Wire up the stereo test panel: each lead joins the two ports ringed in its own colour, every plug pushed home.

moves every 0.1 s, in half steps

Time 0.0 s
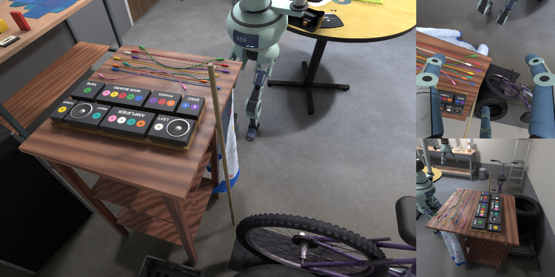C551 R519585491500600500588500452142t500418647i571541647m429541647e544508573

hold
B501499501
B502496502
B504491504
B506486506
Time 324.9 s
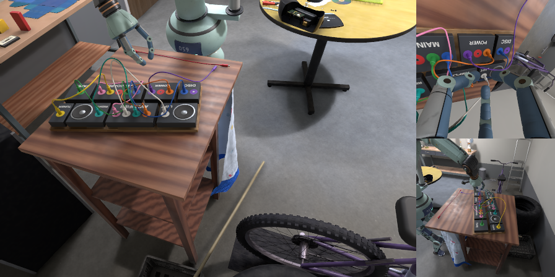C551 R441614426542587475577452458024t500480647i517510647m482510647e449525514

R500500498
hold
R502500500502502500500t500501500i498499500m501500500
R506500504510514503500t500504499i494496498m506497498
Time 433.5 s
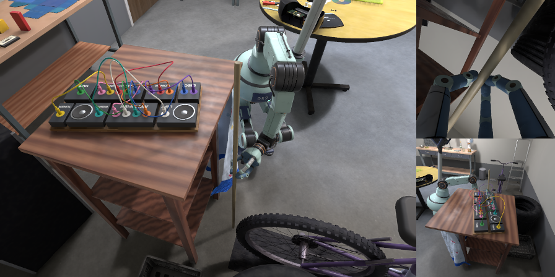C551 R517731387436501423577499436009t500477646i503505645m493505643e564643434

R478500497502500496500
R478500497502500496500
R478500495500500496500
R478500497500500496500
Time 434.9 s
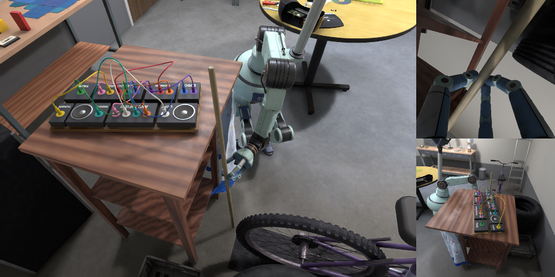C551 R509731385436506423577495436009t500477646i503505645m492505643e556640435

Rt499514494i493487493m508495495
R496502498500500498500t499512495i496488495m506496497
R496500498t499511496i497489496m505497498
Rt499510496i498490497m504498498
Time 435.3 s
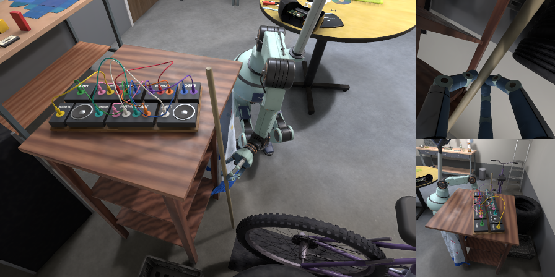C551 R508731385436506423577495436010t500476647i504505646m492505644e556640436

R498502500i499491497m503498498
Rt499509496i499492497m502498498
Rm502499499
Ri499492498m502499499
Rt500508497i500493498m501499499
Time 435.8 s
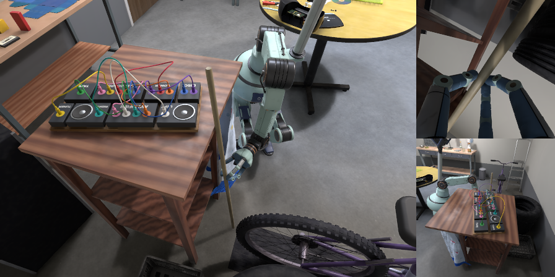C551 R508731385436506423577495436011t500476647i504505646m491506644e556640436

Rt500506498i499496499m501499500
Rt500502500i500498500
Rt500499500i501500500m499500500
Rt500497500i503501500m498501500
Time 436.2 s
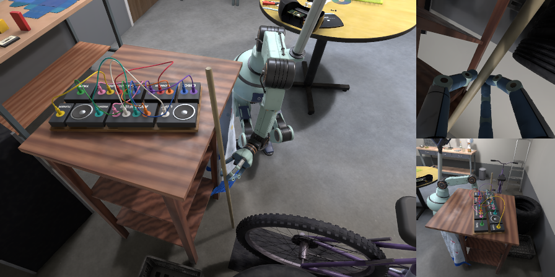C551 R508731385436506423577495436014t500475647i505506646m490506644e556640436

Rt500495499i505502499m496502499
Rt500491499i520509499m488507501
Rt500495500i523510500m488507502
Rt500501500i515506501
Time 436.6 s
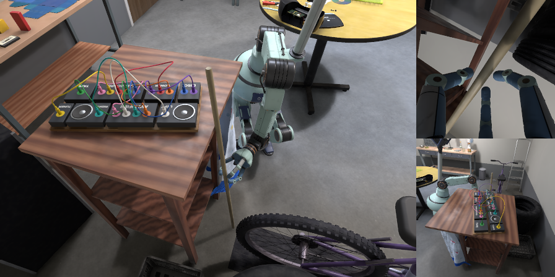C551 R508731385436506423577495436040t500467646i523514646m480512645e556640436

Rt500505500i505502501m495502501
Rt500504500m497501501
hold
Ri499499500
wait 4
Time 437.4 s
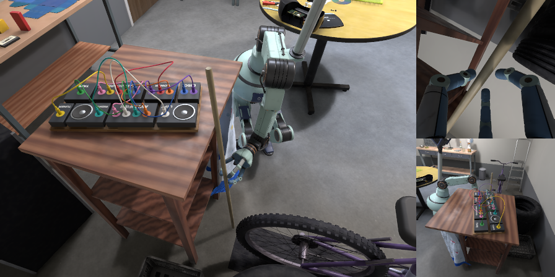C551 R508731385436506423577495436040t500472646i524514646m476514646e556640436

Rt500488500i511506500m489506500
Rt500485500i513508500m487508500
hold
hold
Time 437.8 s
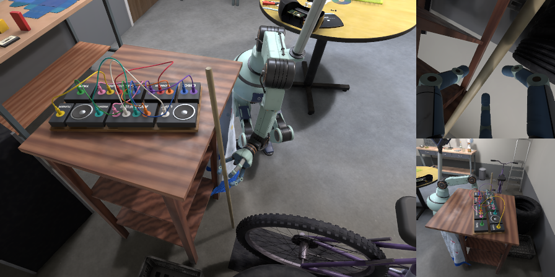C551 R508731385436506423577495436067t500458647i536521646m464521646e556640436

Ri502501500
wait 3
R504500504
R509498513
R521496523
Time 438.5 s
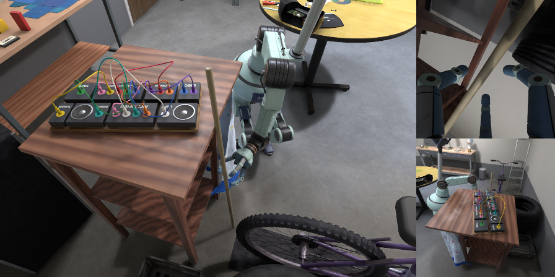C551 R509731386436506423577495436070t500457646i537521646m463522646e556640436

R532498532
R542498537
R550496541500502502500
R558494538500504502500
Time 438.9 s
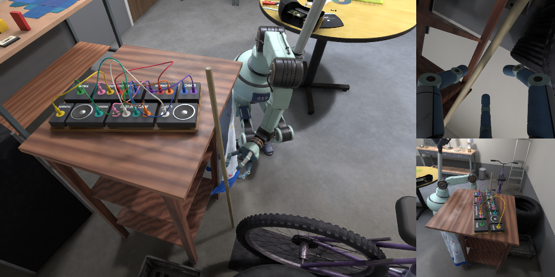C551 R516730393436506423577495436070t500457646i537521646m463522646e563639435

R564496532500506502500
R565496524500506504500
R567496516502508504500
R564496508502508504500
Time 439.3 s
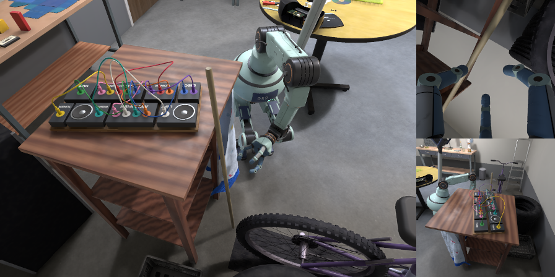C551 R530729399433505426574497433070t500457646i537521646m463522646e578639436

R556496499500508504500
R544498495500506504500
R534500494502504502500
R522500495502504502500
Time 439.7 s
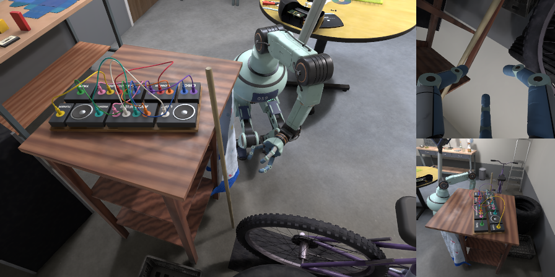C551 R541728399429504429571499429070t500457646i537521646m463522646e588639438

hold
hold
hold
R500498500
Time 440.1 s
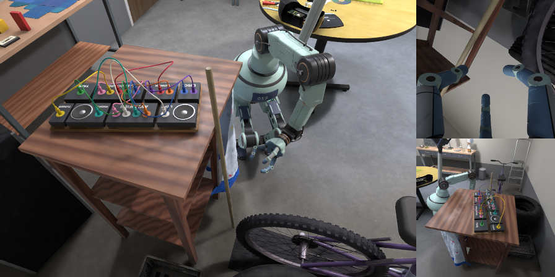C551 R543728399428504431570500428070t500457646i537521646m463522646e589639438

R500490500e500490500
R500480500e500480504
R500472500e500472504
R500462500e500462508
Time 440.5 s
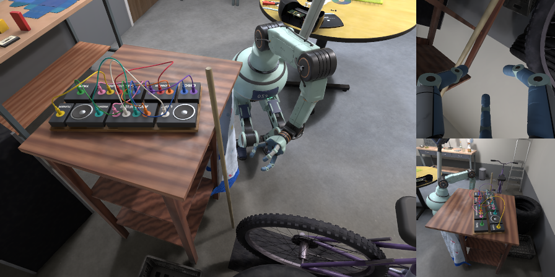C551 R543723399428504431570500428070t500457646i537521646m463522646e588635439

R500452500e497454510
R500444500e497444512
R500448500e497448510
R500452500e497452510
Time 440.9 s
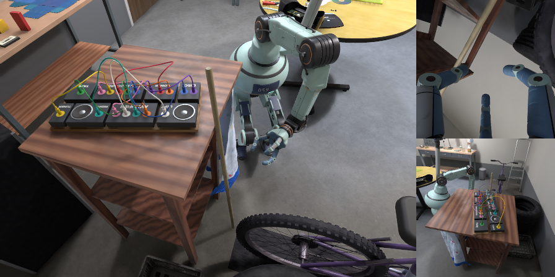C551 R543711399428503430570500428070t500457646i537521646m463522646e588623442

R500458500498500500500e500458508
R500460498e498460506
R500456498e498454506
R500456500e498452506
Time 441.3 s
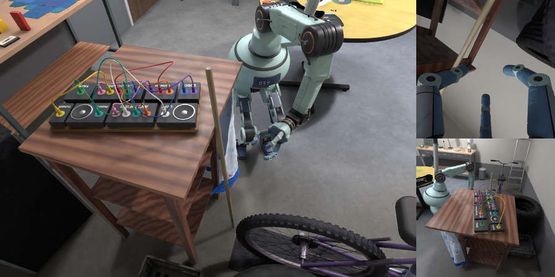C551 R543703399428503430570500428070t500457646i537521646m463522646e588614444

R500456500e500456506
R500460498e500458504
R500462500e500460504
R500466500e500464502
